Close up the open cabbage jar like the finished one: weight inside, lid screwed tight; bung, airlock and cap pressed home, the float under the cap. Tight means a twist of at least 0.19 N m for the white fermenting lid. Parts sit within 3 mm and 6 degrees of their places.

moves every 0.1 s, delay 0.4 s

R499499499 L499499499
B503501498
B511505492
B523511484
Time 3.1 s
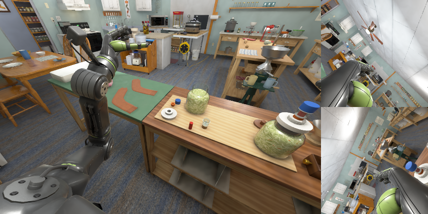C538 R601531316454483587587511548096t515488623i521606624m504606625r487607622l472604602e607608233 L478516364577483561563527427096t515512623i521394624m504394625r487393622l472396602e438605317

B534516476
B543519470
B549522465
B553523462
B555524462
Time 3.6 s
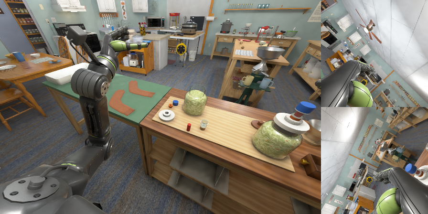C538 R601531316454483587587511548096t515488623i521606624m504606625r487607622l472604602e607608236 L478515364577483561563527427096t515512623i521394624m504394625r487393622l472396602e438606320

B554523463
B550522465
B543519469
B535516475
B525511482
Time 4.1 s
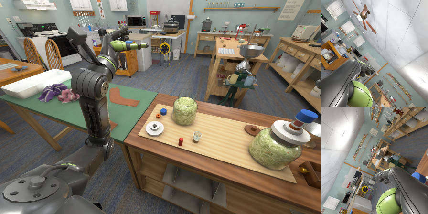C538 R602531316454483587587511548096t515488623i521606624m504606625r487607622l472604602e607608232 L478516364578483561563527427096t515512623i521394624m504394625r487393622l472396602e437605313

B513506490
hold
hold
L500498497
hold
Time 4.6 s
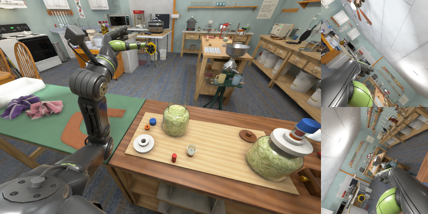C539 R601531315454484587587511548096t515488623i521606624m504606625r487607622l472604602e607608231 L478516363578483561563526427096t515512623i521394624m504394625r487393622l472396602e438605315

hold
hold
hold
hold
hold
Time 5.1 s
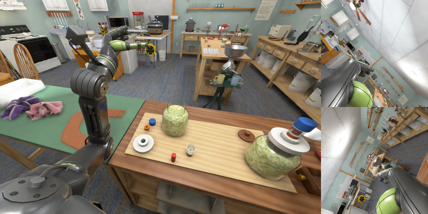C538 R601531316454483587587511548096t515488623i521606624m504606625r487607622l472604602e607608234 L478516364577483561563527427096t515512623i521394624m504394625r487393622l472396602e438605318

Rr500499500 L500499499
Ri501500500m501500500r500480501l501492504
Ri502500500m502500500r501448487l503463506
Ri502500500r502438457l507439486
Rr502459447l506447460
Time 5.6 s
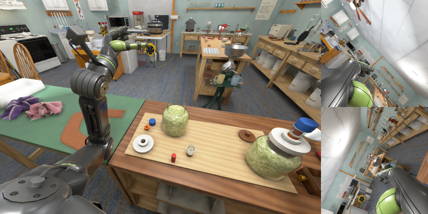C538 R601531316454483587587511548096t515488623i521606624m504606625r487607622l472604602e607608234 L478516364578483561563527427096t515512623i521394624m504394625r487393622l472396602e438605318

Rr502486461l505474456
Rr501499488l500496474
Rr500500498l500500492
Rr500500498
Rr500500498l501500498 Lr500502500
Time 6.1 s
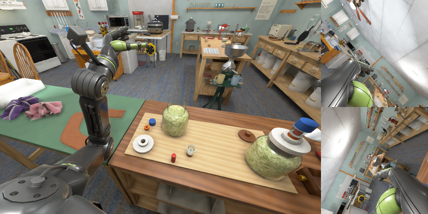C538 R601531316454483587587511548096t515488623i523606624m506606625r489540575l479539579e607608233 L478516364578483561563527427096t515512623i521394624m504394625r487393622l472396602e438605317

Rr500500498 Li501500500m501500500r500520501l501508504
Rr500500498l500500498 Li502500500r501551487l503537506
Rl500500498 Li502500500m502500500r502562458l507561486
Lr502542448l506553460
Ll505526456
Ll501504474
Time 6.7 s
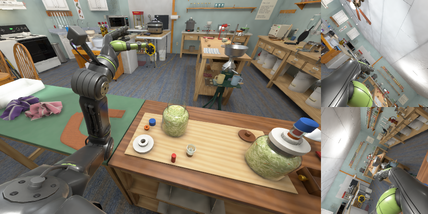C538 R601531316454483587587511548096t515488623i523606624m506606625r490540567l479538562e607608233 L478516364578483561563527427096t515512623i522395624m505394625r488418621l473409608e438605317

Ll500500492
R499499500499500500500t500505501i500493501m500494500 L499499499500500501500t500495501i500507501m500506500r500500496l500499495
R500500506493501498500t500512501i500485501m500488500 L501499499499501507500t500488501i500515501m500512500
R501501512487502496500t500513501i501486501m500488500 L503499500497502513500t500487501i501514501m500512500
R501503515484502495500t500513500i501489500m500488500 L504500500497502517500t500488500i501505500m500512500
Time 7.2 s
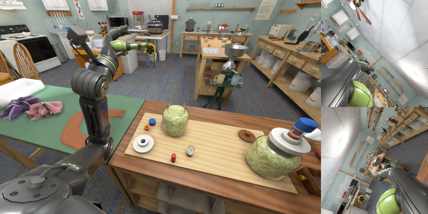C538 R601531316454483587587511548096t515488623i523606624m506606625r490540566l479538560e607608233 L478516364578483561563527427096t515512623i523394624m506394625r490460569l479461564e438605317

R501505516483503495500t500512500i500489500m500488500 L503501500497502518500t500495500i500504500m500505500
R501507517482503495500t500513500i500489500m500488500 L504503500496503519500i499500500m501500500
R501508518482503495500t500512500i500490500m500488500 L504505500496504519500t500493500i500504500m500502500l500500499
R502509518482503494500t500504500i500495500m500495500 L504508499497504518500t500499500i500499500m500501500
R502509518482503494500t500503500i500497500m501495500 L504510499497504518500t500494500i500502500m500504500
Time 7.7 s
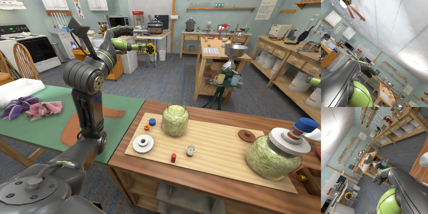C538 R602533321456502590589515543071t515504624i524588626m506591625r490540566l479538560e612600237 L480517364581501559555536425073t515497624i524409626m506409625r490460566l479461560e432600320

R502511519482503495500t500501500i500498500m500499500l500501499 L505511499497505518500t500502500i500500499m500501500
R501513520482504495500t500508499i500495499m500495499r500501498l500501498e503471515 L504512498497506518500i500501500
R502515520482504494500t500503500i500498500m500498500r500501500l500500499e506467509 L503516498497506518500
R504517520483504494500t499500500i500502500m501500500r500500501e504467509 L502518497498507517500
R504520521483504494500t500497500i500503500m500501500l500500501e501470510 L503521496498507517500
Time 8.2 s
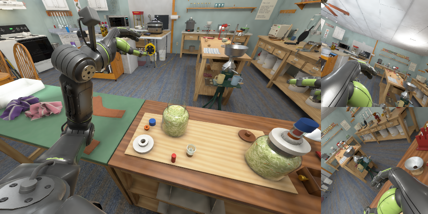C538 R604541333464539585593519531046t515516624i524576626m506577625r490540566l479539560e617582248 L483524364578535552533548418065t515492624i523412625m506412625r490460566l478461559e420588322

R504523521483505495500t500498500m500501500e498471512 L503524496498508517500
R504526521483505495500e494474515 L502527496498509517500
R505530522483505494500e490480518 L500530495498509516500
R506534522483505494500e486482522 L500533494498510516500
R507539521483506495500e483491522 L500536493498511516500
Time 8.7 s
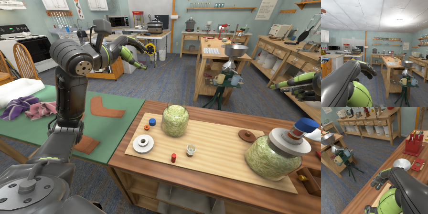C538 R606551343474565571597518519043t515518624i524576625m506576625r490540566l479539559e618568252 L484534363569559542509550414067t515494624i523412626m506412625r490460566l478461559e414585321

R508542519484506495500e481493523 L499538492499511515500
R509547517485507495500e479495524 L498541491500511515500
R510548513486507495500e478502522 L498543490500512515500
R511549509486506496500e476511521 L497545489500512515500
R511551504486506496500 L497547488500512514500
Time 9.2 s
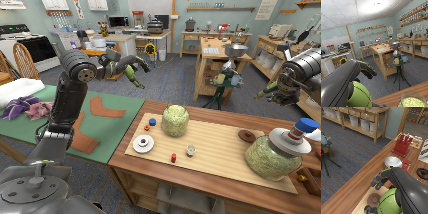C538 R610574355489588546599512502044t515517624i524576625m506576625r490540566l478539560e611557264 L483556359553581526475545414067t515494624i523412626m506412625r490460566l478461559e405588313

R512550499486506496500 L497548487500513514500
R511545494486505496500 L496549486500513514500
R511539490486503496500e477507516 L496549485500513514500
R509530489487502496500e478505514 L496548484499513514500
R507520490490502497500e481504511 L497546484498513514500
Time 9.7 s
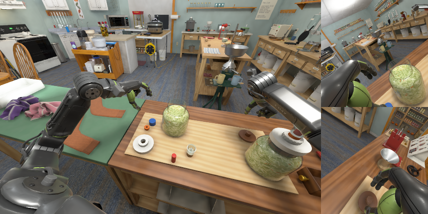C538 R616598359499597523599504490044t515517624i524576625m506576625r490540566l478539560e601560273 L481579354537591517448535422067t515494624i523412626m506412625r490460566l478461559e399593304

R503511493494501498500 L497543483497512513500
L497536484496511513500
L499528486495510512500
R501499498 L500520488494508510500
L500510493496505506500
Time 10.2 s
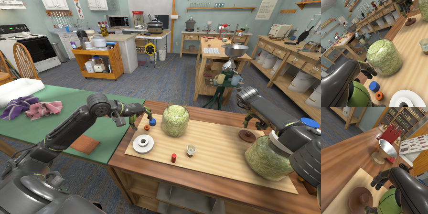C538 R621616354505600500599495484044t515517624i524576625m506576625r490540566l478539560e590564280 L478605346516598509424518438067t515494624i523412626m506412625r490460566l478461559e394596294

L500502497
hold
hold
hold
hold
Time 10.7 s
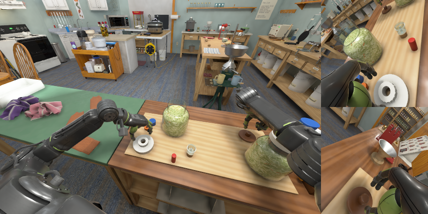C538 R621616354506600500599494485044t515517624i524576625m506576625r490540566l478539560e589564281 L477617341500600500414500449067t515494624i523412626m506412625r490460566l478461559e394595295

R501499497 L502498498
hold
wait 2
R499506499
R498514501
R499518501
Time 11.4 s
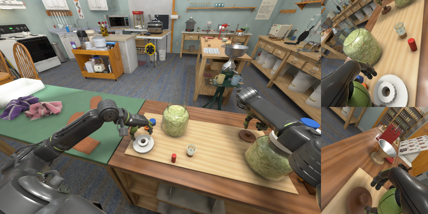C538 R621616354506600500599494485044t515517624i524576625m506576625r490540566l478539560e590564280 L477617340500600500414500449067t515494624i523412626m506412625r490460566l478461559e394595295

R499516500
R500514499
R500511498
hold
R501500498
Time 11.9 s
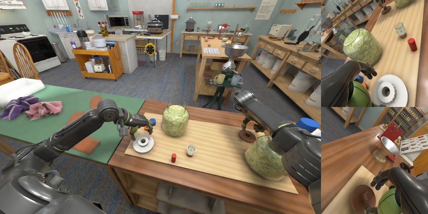C538 R621621355506600500599494485044t515517624i524576625m506576625r490540566l478539560e587567282 L477617340500600500414500448067t515494624i523412626m506412625r490460566l478461559e394595295

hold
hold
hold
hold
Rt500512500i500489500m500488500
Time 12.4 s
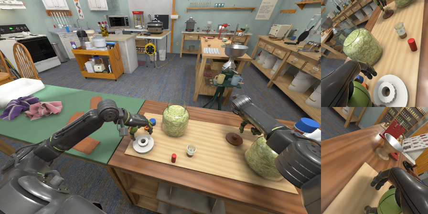C538 R621626355506600500599494485044t515517624i524576625m506576625r490540566l478539560e585569282 L477617340500600500414500448067t515494624i523412626m506412625r490460566l478461559e394595295

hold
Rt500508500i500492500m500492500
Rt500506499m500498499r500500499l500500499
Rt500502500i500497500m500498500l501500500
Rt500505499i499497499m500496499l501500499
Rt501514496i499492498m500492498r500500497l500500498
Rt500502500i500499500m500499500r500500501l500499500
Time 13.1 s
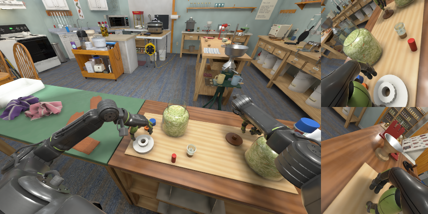C538 R621626355506600500599494485023t515527624i524566625m506565625r490540566l478539560e585569282 L477617340500600500414500448067t515494624i523412626m506412625r490460566l478461559e394595295

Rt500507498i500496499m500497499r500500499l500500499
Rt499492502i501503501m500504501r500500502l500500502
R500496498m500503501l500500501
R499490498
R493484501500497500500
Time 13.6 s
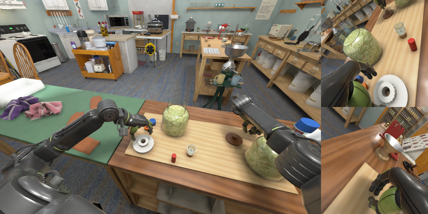C538 R621626355506600500599494485007t516538622i523560624m506559624r490540564l479539558e585569282 L477617340500600500414500448067t515494624i523412626m506412625r490460566l478461559e394595295

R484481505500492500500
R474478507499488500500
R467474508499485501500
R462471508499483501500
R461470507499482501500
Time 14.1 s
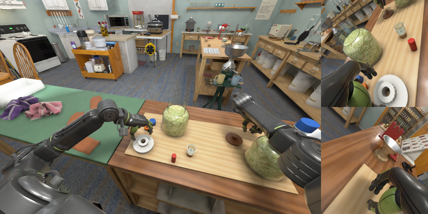C538 R618622356506600500599494488018t515530624i524563625m506563625r490540566l478539560e587566281 L477617340500600500414500448067t515494624i523412626m506412625r490460566l478461559e394595295

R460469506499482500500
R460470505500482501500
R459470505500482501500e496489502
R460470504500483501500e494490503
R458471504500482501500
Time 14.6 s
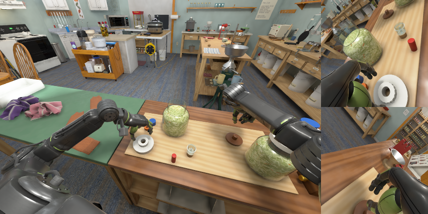C538 R602609360506600500599494514018t515530624i524563625m506563625r490540566l478539560e590561281 L477617340500600500414500448067t515494624i523412626m506412625r490460566l478461559e394595295

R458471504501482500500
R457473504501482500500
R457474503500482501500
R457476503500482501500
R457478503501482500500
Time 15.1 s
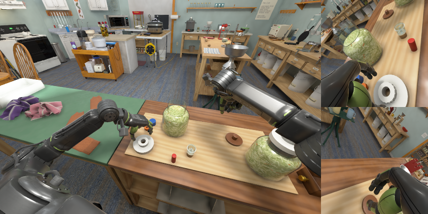C538 R579594364505600501589495546018t515530624i524563625m506563625r490540566l478539560e588554282 L477617340500600500414500448067t515494624i523412626m506412625r490460566l478461559e394595295

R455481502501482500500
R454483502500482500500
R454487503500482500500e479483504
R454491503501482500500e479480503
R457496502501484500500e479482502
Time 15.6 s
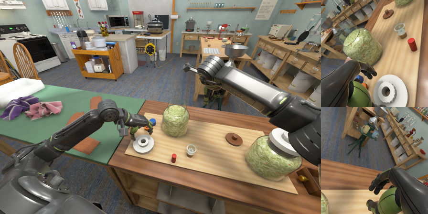C538 R556581367504600504568494573018t515530624i524563625m506563625r490540566l478539560e581547285 L477617340500600500414500448067t515494624i523412626m506412625r490460566l478461559e394595295

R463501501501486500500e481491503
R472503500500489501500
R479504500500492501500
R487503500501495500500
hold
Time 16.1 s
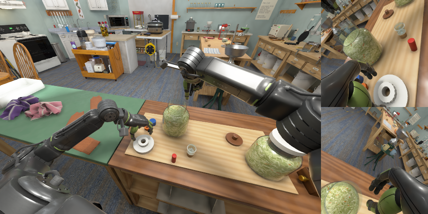C538 R531575369503600506541493591018t515530624i524563625m506563625r490540566l478539560e571538287 L477617340500600500414500448067t515494624i523412626m506412625r490460566l478461559e395595295

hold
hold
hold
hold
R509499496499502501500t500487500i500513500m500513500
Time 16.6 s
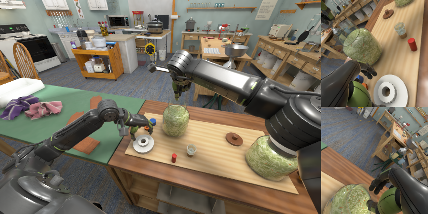C538 R521577370503600507529493596018t515530624i524563625m506563625r490540566l478539560e566539288 L478617340500600500414500448067t515494624i523412626m506412625r490460566l478461559e395595295

R520501493499505501500
R531506489500507500500
R539511487500508500500t500496500
R544515486499509500500
R545518487499510500500
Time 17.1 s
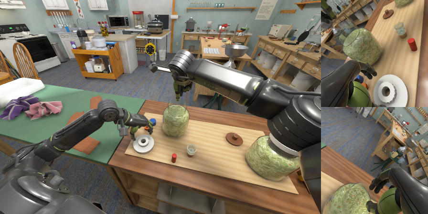C538 R523577369502600506531494595031t515524624i524570625m506570625r490540566l478539560e567539287 L478617340500600500414500449067t515494624i523412626m506412625r490460566l478461559e395595295

R544520487500510500500
R543521487500510500500
R544522487500511500500
R544523487500510500500
R543523487500510500500
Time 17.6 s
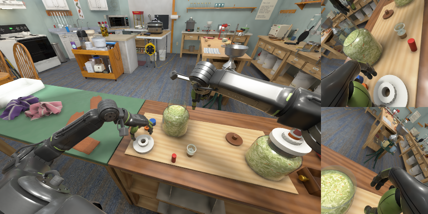C538 R546586363503600505548494588044t515517624i524576625m506576625r490540566l478539560e586542282 L477617340500600500414500449067t515494624i523412626m506412625r490460566l478461559e394595295

R543523487500510500500
R542523488500510500500e521516485
R542523488500510500500
R543524488500510500500
R542524488500510501500
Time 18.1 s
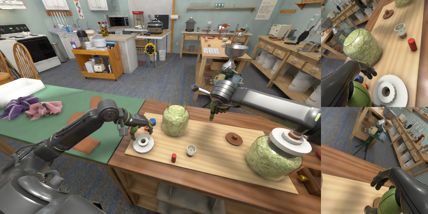C538 R567598357504600505562494578044t515517624i524576625m506576625r490540566l478539560e597547276 L477617340500600500414500448067t515494624i523412626m506412625r490460566l478461559e394595295

R538521489500510500500
R533519490501509500500
R526514493501506500500
R520510494500505500500
R511504496
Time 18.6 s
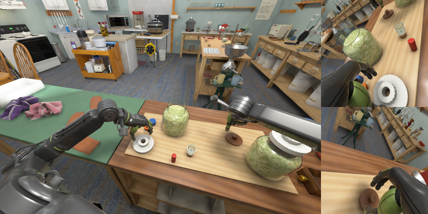C538 R590611351503600504576495565044t515517624i524576625m506576625r490540566l478539560e608554267 L477617340500600500414500448067t515494624i523412626m506412625r490460566l478461559e394595295

R503501498
hold
hold
hold
hold
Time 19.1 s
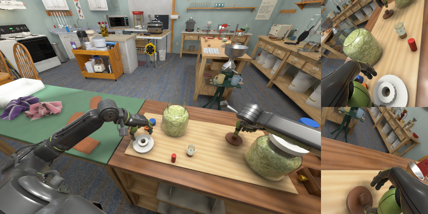C538 R600617348504600504581495558044t515517624i524576625m506576625r490540566l478539560e611558263 L477617341500600500414500448067t515494624i523412626m506412625r490460566l478461559e394595295

R501506499
R501514499
R501518499
R501517499
R501514499501500501500
R500511499
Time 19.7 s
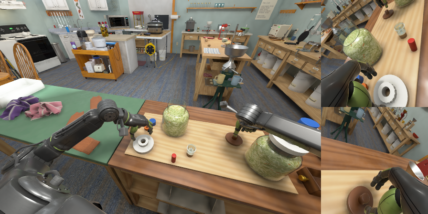C538 R600618349504600504581494558044t515517624i524576625m506576625r490540566l478539560e611558264 L477617341500600500414500448067t515494624i523412626m506412625r490460566l478461559e394595295

R501505499
hold
hold
R500499498
Rt500507500i500495500m500494500
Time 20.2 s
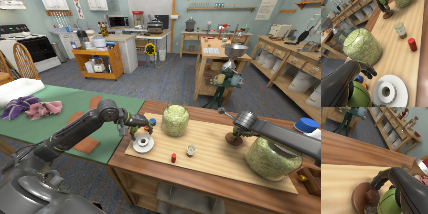C538 R600627349503600504581495558044t515517624i524576625m506576625r490540566l478539560e610563264 L477617341500600500414500448067t515494624i523412626m506412625r490460566l478461559e394595295

Rt500513500i500489500m500488500
Rt500512500i500489500m500488500
Rt500502500i499500500m500499500
Rt501507498i499498499m500497498r500500498l500501499
Rt502515495i499494498m499494497r500500497l501500497
Rt502518495i499490498m499490497r500500497l501501497
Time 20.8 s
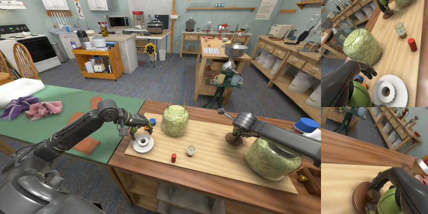C538 R600627349503600504581495558028t515526624i524569625m506568625r490540566l478539560e611563264 L477617341500600500414500448067t515494624i523412626m506412625r490460566l478461559e394595295

Rr500500497
R500497499r500500497l501500498
R500492499t501517495i499491498m500491497r500500497l500500498
R497485500t501518494r500500497l500500498
R489478502500497500500t502520493i499490497m500490496r500500497l500500498
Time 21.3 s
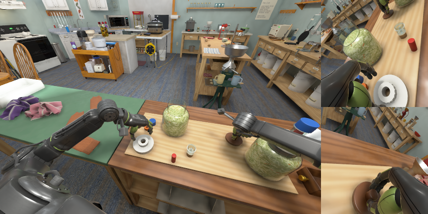C538 R600627349503600504581495558020t515531623i524566625m506565624r490540563l479540557e611563264 L477617341500600500414500448067t515494624i523412626m506412625r490460566l478461559e394595295

R479473504500494500500t502521493i498489497m500489496l500501498
R471468507500492501500t502522492i498488496m500488495r500501498l500501498
R465464508500491501500l500501498
R463462508501490501500i499489497m500489496
R463462509501491501500t502521493r499501499l500501499
